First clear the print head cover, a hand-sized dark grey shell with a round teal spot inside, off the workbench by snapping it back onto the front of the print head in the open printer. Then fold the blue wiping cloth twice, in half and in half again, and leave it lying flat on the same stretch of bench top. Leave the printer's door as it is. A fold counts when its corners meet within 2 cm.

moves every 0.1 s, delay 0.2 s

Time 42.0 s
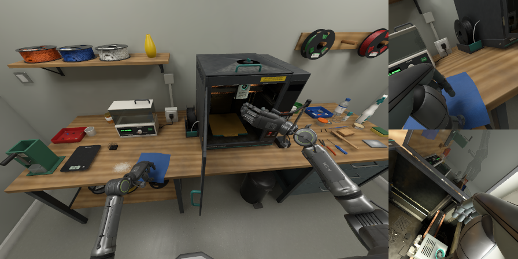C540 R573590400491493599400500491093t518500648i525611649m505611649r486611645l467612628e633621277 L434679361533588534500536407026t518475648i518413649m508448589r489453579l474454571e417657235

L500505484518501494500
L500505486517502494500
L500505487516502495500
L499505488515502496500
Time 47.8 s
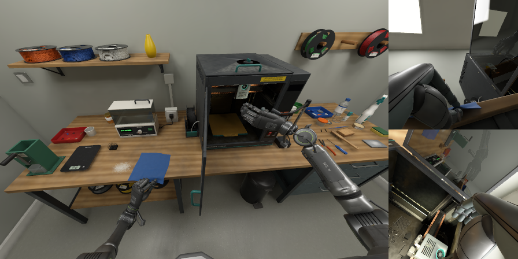C540 R573591400491493599400500491093t518500648i525611649m505611649r486611645l467612628e633621277 L435688357557505582500600493000t518462647i521445647m508448585r489453575l475453568e411653258

L500497499499500500500i503515493m500500496r500500497l500500497
L500495499497500500500t501488497i502509496m500500496r500499497
L499494499496500499500t500491498i501506498r499499497l500499497
L499493499496500499500m500499497r499499497
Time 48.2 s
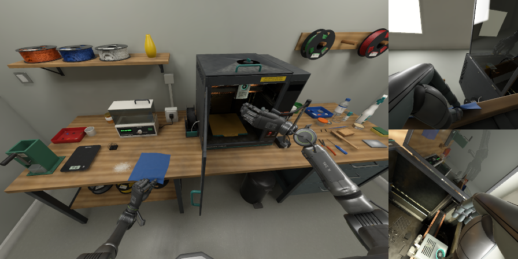C540 R573591400491493599400500491093t518500648i525611649m505611649r486611645l467612628e633621277 L435688357558506582500600493000t518461648i521445648m508448579r489453571l475453564e411653256

L499492499496500499500t500491498r499499498l500499498
L499493499i501508497m500499498r500498498l500499499
L499494499498500500500m500499498l500499499
Lt501490497i502509496m500499499r500498499l500499499
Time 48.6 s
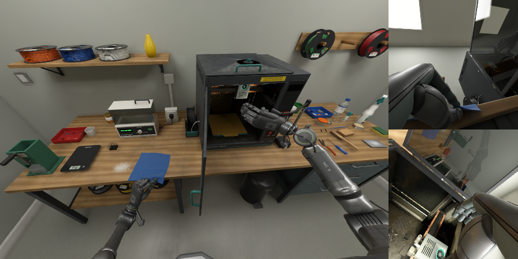C540 R573591400491493599400500491093t518500648i525611649m505611649r486611645l467612628e633621277 L435686357558510581501599488000t518460648i521444648m508447576r488451568l474451561e411654251

Lt501489497
hold
Lt501489497i501510496
Li501511496r500499499
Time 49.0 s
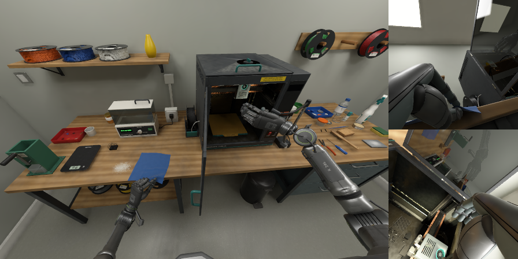C540 R573591400491493599400500491093t518500648i525611649m505611649r486611645l467612628e633621277 L435685357558511581501599487000t518460648i521443648m508446575r488450567l474450561e411655249

L500499500497499500500t501489496i502512495
L500497500491498500500t501488496
L500495501484497500500t501487496i502512495
L500493501478496500500
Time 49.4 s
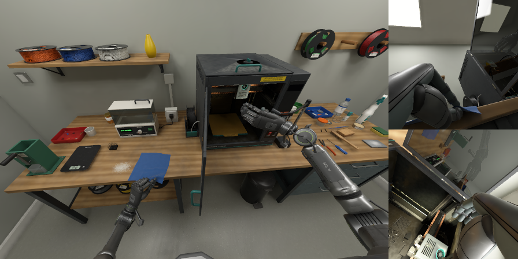C540 R573591400491493599400500491093t518500648i525611649m505611649r486611645l467612628e633621277 L435685357557512581501599485000t518461648i522444648m508446575r488449566l474450560e411655247

L500490501473495501500t501485496i501514494
L500489502471494501500t501482494i502516492
L499489502473493501500t502480494i503517492
L498491503477494500500
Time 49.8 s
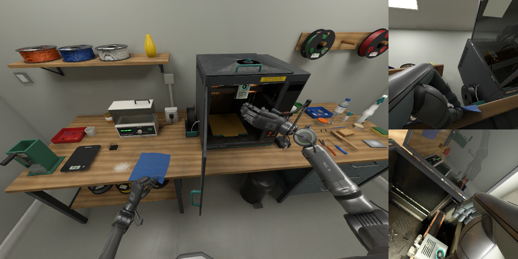C540 R573591400491493599400500491093t518500648i525611649m505611649r486611645l467612628e633621277 L435684358555531578500593463000t518461648i521445648m508446575r488449566l474450560e413657233

L497493503480495499500
L497494504482496499500
L498494504483496499500
L498494504483497499500
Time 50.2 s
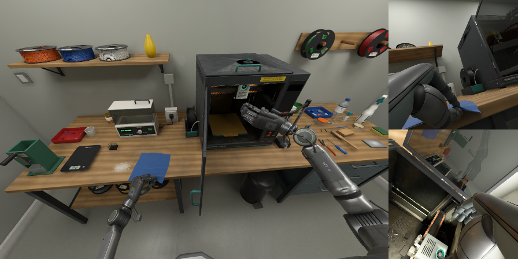C540 R573591400491493599400500491093t518500648i525611649m505611649r486611645l467612628e632621277 L435683359551550570502580440000t518460648i521444648m508446575r488449566l474450560e415657227

L498494504484497499500
L498494505484497499500
L498495505484497499500
L498495506483498498500
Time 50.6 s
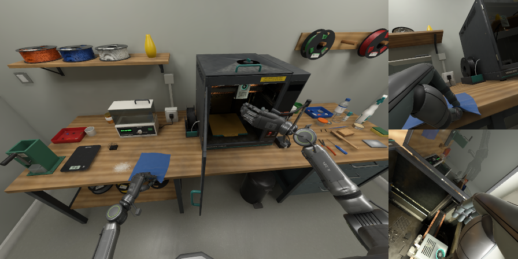C540 R573591400491493599400500491093t518500648i525611649m505611649r486611645l467612628e633621277 L435682360550562561505568427000t518460648i521444648m508446575r488449566l474450560e415657226

L498496506482498498500
L498496507480497498500
L498496508478497498500
L497496509476497498500
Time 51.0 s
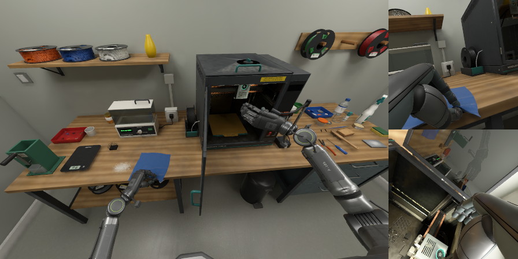C540 R573591400491493599400500491093t518500648i525611649m505611649r486611645l467612628e633621277 L435681361550571550507554416000t517460648i521444648m508446575r488449566l474450560e414657230

L496497512470497497500
L495497515464496496500
L494497518459495495500
L493498520457495494500
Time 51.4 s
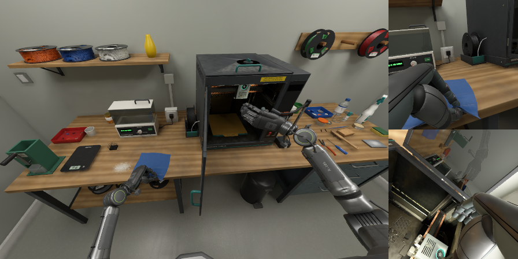C540 R573591400491493599400500491093t518500648i525611649m505611649r486611645l467612628e633621277 L435681363551581531510529405000t517460648i521445648m508446575r488449566l474450560e411656240

L492499526456496494500
L492499532456497494500
L491498538462500495500t503480493
L492498542470502496500
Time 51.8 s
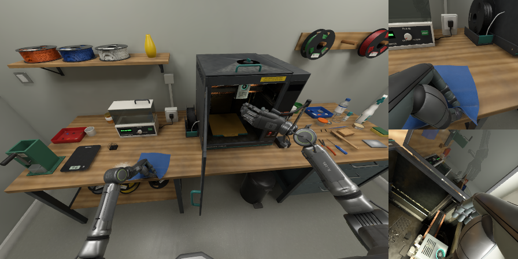C540 R573591400491493599400500491093t518500648i525611649m505611649r486611645l467612628e633621277 L433681368556583495515484402000t517461648i521445647m508446575r488449566l474450560e404649265

L494497545479504498500
L499497549489506499500
L503496550496508501500
L507497548501508501500
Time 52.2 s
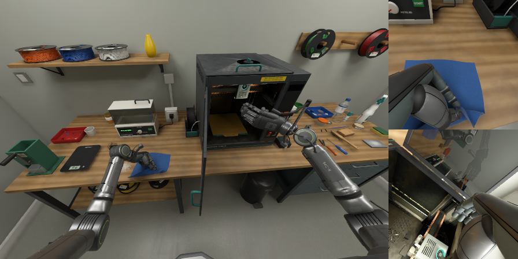C540 R573591400491493599400500491093t518500648i525611649m505611649r486611645l467612628e633621276 L432681380559574468512453413000t517461648i521446647m508446575r488449566l474450560e402635291

L508498539503507501500
L506499525
hold
L501499503
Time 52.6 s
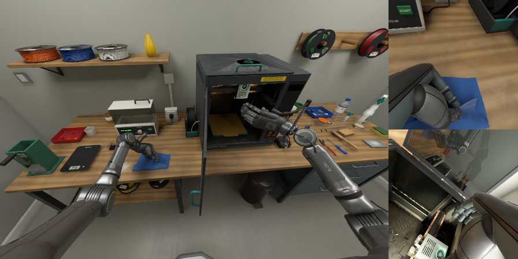C540 R573591400491493599400500491093t518500648i525611649m505611649r486611645l467612628e633621276 L434681394556574462505452413000t517461648i521446647m508446575r488449566l474450560e405623307

hold
hold
hold
hold
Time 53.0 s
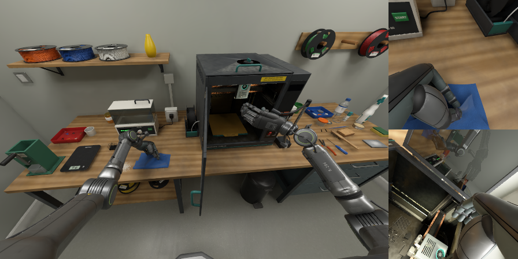C540 R573591400491493599400500491093t518500648i525611649m505611649r486611645l467612628e633621276 L434680396555575463504453412000t517461648i521446647m508446575r488449566l474450560e406623308

hold
L507499509505506500500
L514500519509511500500
L518501526512513500500
L515504526512510500500
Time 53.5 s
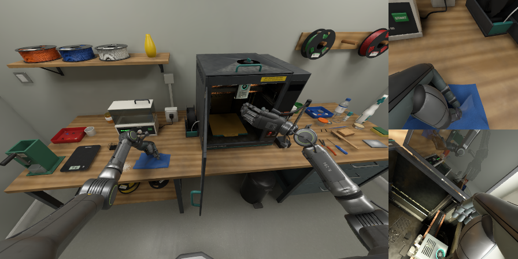C540 R573591400491493599400500491093t518500648i525611649m505611649r486611645l467612628e633621276 L435681398554575463502455411000t517461648i521446647m508446575r488449566l474450560e407621310

L509503518509506500500
hold
hold
L499499499
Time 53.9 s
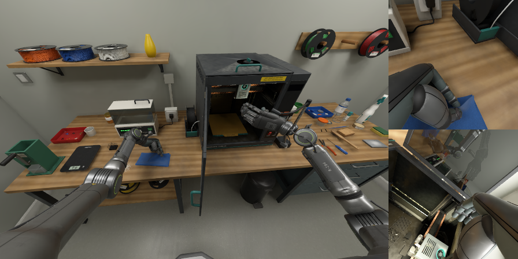C540 R573591400491493599400500491093t518500648i525611649m505611649r486611645l467612628e633621276 L439682405550579466492465407000t517461648i521446647m508446575r488449566l474450560e410615316

hold
R499499499
Li503515493r499500500
Lt502485495i501507496m500501503r500501502l501501502
Lt501495498i499492501m500502508r500502508l501502507
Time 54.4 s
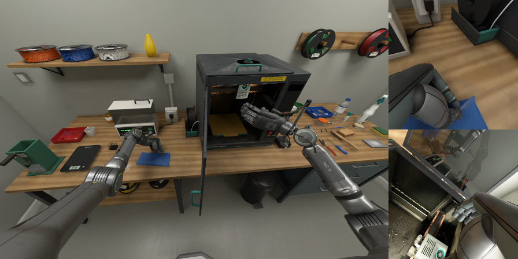C540 R573591400491493599400500491093t518500648i525611649m505611649r486611645l467612628e633621276 L440682406550580467492466406000t517461648i521446647m508446575r488449566l474450560e411615316

Lt501502500i497481502m500501508l501502506
Lt501505501i497480502m500500507r500502509l501502508
Li498484501m500500503
Lt500503500i499494500m500500503l500501503
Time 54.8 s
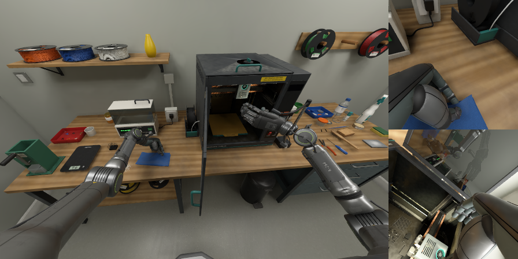C540 R573591400491493599400500491093t518500648i525611649m505611649r486611645l467612628e633621276 L440682406550580467492466406004t518461648i519430649m508448583r488451575l475453568e411615316

Li500499500m500500503l500500501
Lr500500501
Lm500500502
hold
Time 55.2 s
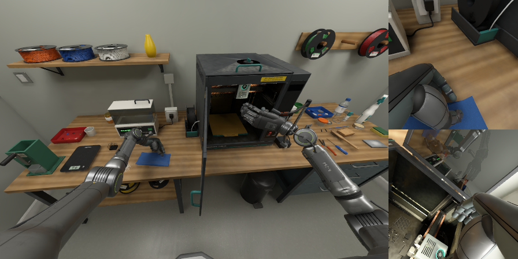C540 R573591400491493599400500491093t518500648i525611649m505611649r486611645l467612628e633621276 L440682406550580467492466406010t518464648i518424649m508448587r488452579l475454571e411615316

hold
L500498499
L500497500
L500495501501500500500i499501500
L500487502505501501500i500501500
L500479501509501503500
L501471501513502504500
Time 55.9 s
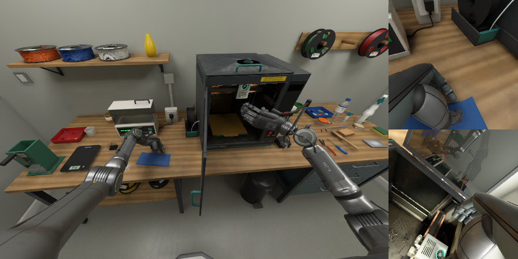C540 R573591400491493599400500491093t518500648i525611649m505611649r486611645l467612628e633621276 L440681407550580467492467406009t518464648i518425649m508448588r488452579l475454571e411615316

L501468500515502505500
L501474499512501503500
L501483499
hold
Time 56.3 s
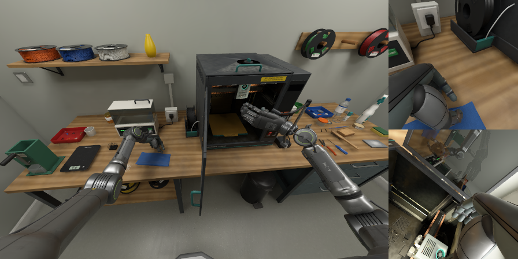C540 R573591400491493599400500491093t518500648i525611649m505611649r486611645l467612628e633621276 L440674408546586477491479403009t518464648i518425649m508448588r488452579l475454571e409622309

L500497499
hold
hold
L500500493499493503500t500502500i500498500
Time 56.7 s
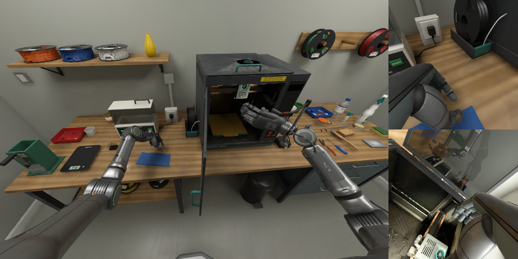C540 R573591400491493599400500491093t518500648i525611649m505611649r486611645l467612628e633621276 L440671408545587481491483402009t518464648i518425649m508448588r488452579l475454571e409623308

L501502486497485505500t500505500i500494500
L504505479495476508500t500508500i499491500
L505506474493470510500t500510500i499490500
L505506473492466512500t500507500
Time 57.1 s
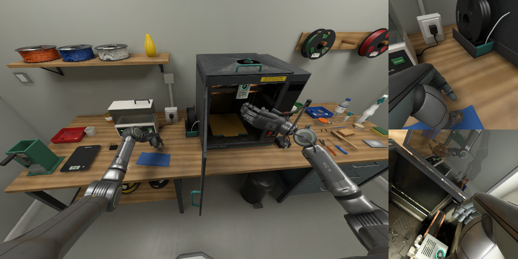C540 R573591400491493599400500491093t518500648i525611649m505611649r486611645l467612628e633621276 L440672406544588483500481402014t518467648i518422649m508448588r488452579l475454571e412628303

L505506472492464512500
L505506472492464512500i500499500
L505506473493465512500
L504509476493470511500
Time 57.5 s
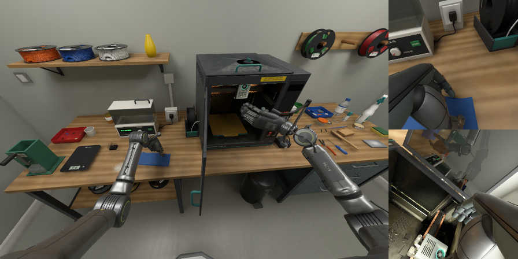C540 R573591400491493599400500491093t518500648i525611649m505611649r486611645l467612628e633621276 L441674399539592490536475410026t518475648i518413649m508448588r488452579l475454571e423637295

L503513481495476509500
L502518488496485506500
L501520493
L500515497
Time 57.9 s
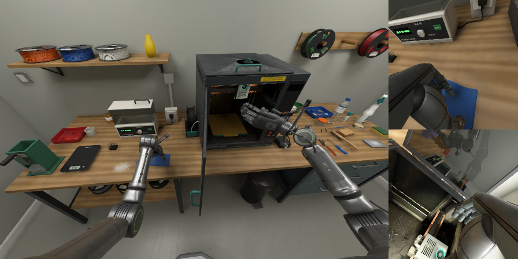C540 R573591400491493599400500491093t518500648i525611649m505611649r486611645l467612628e632621277 L442677392531595496565476428027t518475648i518413649m508448588r488452579l475454571e434639290

L501508498
L510503498
L521502496
L530502494500502500500
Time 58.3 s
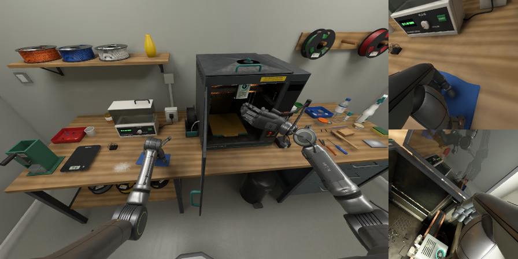C540 R573591400491493599400500491093t518500648i525611649m505611649r486611645l467612628e632621277 L443682391529596496568476431026t518475648i518414649m508448588r488452579l475454571e436639290

L533502490500505500500
L523502482499512499500
L511502474499520499500
L497502468499526499500i500498500
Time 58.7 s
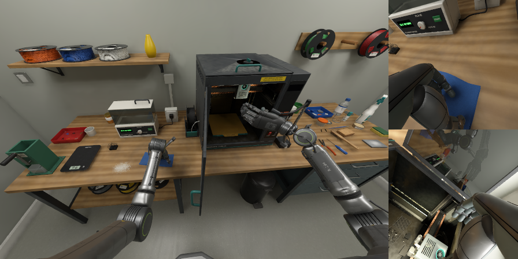C540 R573591400491493599400500491093t518500648i525611649m505611649r486611645l467612628e632621277 L452682389528596495565477428026t518475648i518414649m508448588r488452579l475454571e442640288

L489502465499530499500
L482502465499531499500
L479502466499531500500
L476502468499531500500i499498501
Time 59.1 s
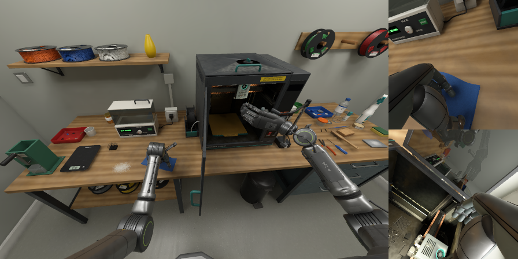C540 R572591400491493599400500491093t518500648i525611649m505611649r486611645l467612628e632621277 L451682381526596488546477414027t518475648i518414649m508448588r488452579l475454571e439645280

L474502470499531500500
L471502473499532499500
L469502475499532499500
L466502478499532499500
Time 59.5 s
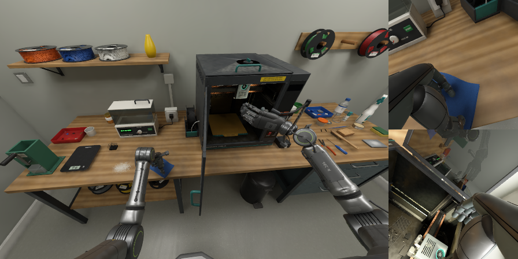C540 R572591400491493599400500491093t518500648i525611649m505611649r486611645l467612628e632621277 L443682372520596481517477404027t518475648i518413649m508448588r488452579l475454571e429648275

L465502480499531500500
L464502483498531500500
L463502486498531500500
L462502490498530500500
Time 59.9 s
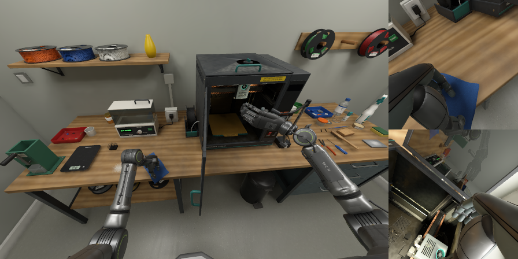C540 R573591400491493599400500491093t518500648i525611649m505611649r486611645l467612628e632621277 L434682366513596475484477404027t518475648i518413649m508448588r488452579l475454571e414648274

L461502493499530499500
L461502495499528499500
L464502497499525500500
L473502498499518500500
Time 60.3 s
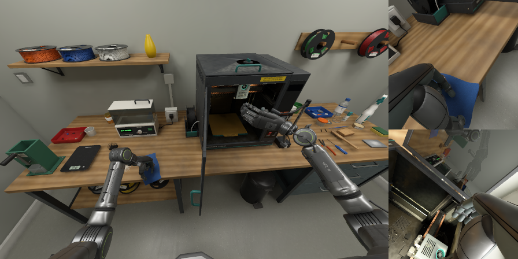C540 R573591400491493599400500491093t518500648i525611649m505611649r486611645l467612628e632621277 L423682363504596472455477414027t518475648i518414649m508448588r488452579l475454571e401644276

hold
hold
hold
hold
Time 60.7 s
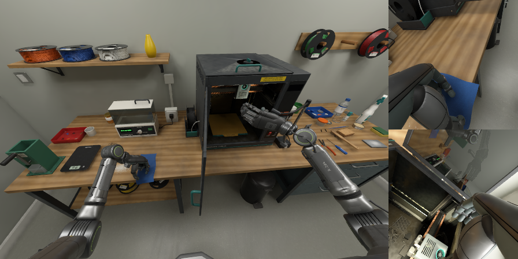C540 R573591400491493599400500491093t518500648i525611649m505611649r486611645l467612628e633621277 L415682363499596471439477424027t518475648i518414649m508448588r488452579l475454571e396641279

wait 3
L498493497501498499500t500502501i499496500
L498486495504495497500t500502500
L499485491511488493500
L501488487518481488500i500500499
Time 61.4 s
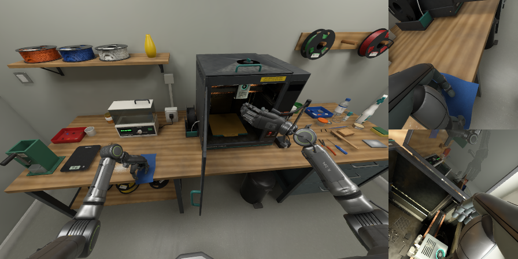C540 R573591400491493599400500491093t518500648i525611649m505611649r486611645l467612628e633621277 L415681362500596472440478423030t518477648i517410649m508448588r488452579l475454571e395641277

L503494483523476484500
L504497481525473482500i501502500
L504499480526472481500
L505500480527472480500
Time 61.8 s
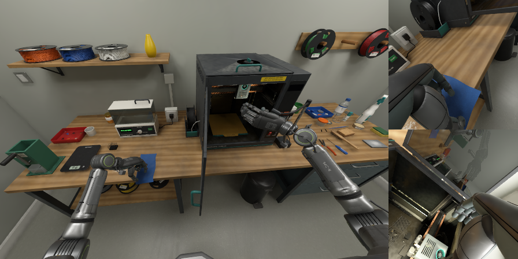C540 R573590400491493599400500491093t518500648i525611649m505611649r486611645l467612628e633621277 L416678360517598494457502410030t517477648i518411649m508448588r488452579l475454571e390647259

L506502480529474480500
L505503480531477481500
L503504482528483485500
L501505485523489489500
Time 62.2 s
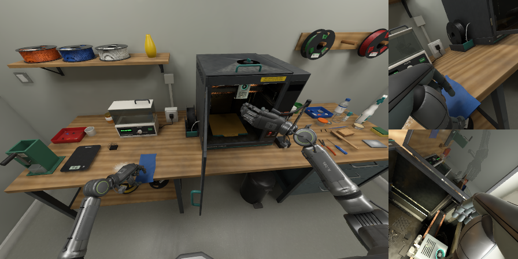C540 R573591400491493599400500491093t518500648i525611649m505611649r486611645l467612628e633621277 L419678356534590529486535407029t518477648i518412649m508448588r488452579l475454571e395653234

L500505488519494492500
L500506490517496494500
L500506491516497495500
L500506492515498496500
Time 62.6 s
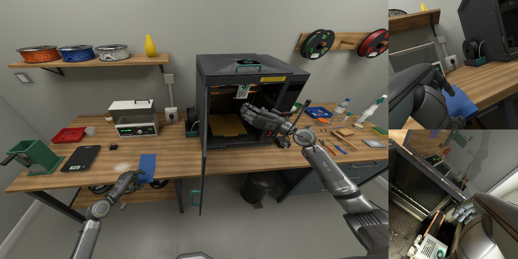C540 R573591400491493599400500491093t518500648i525611649m505611649r486611645l467612628e632621277 L420679353540576551499556417029t518477648i518412649m508448588r488452579l475454571e401654221

L499506492514499497500
L499506493514501497500
L499506494513502498500
L498506494513502498500
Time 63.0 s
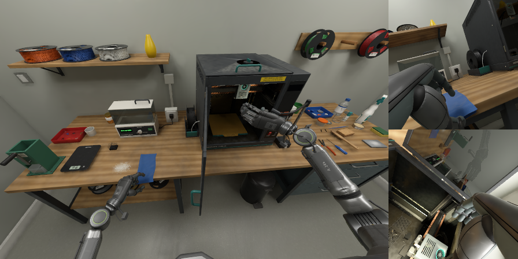C540 R573591400491493599400500491093t518500648i525611649m505611649r486611645l467612628e632621277 L420680351542566563503568427029t518477648i518412649m508448588r488452579l475454571e404654217

L499506494513502498500
L499506494515502498500
L499507493518503498500
L498509493521503498500
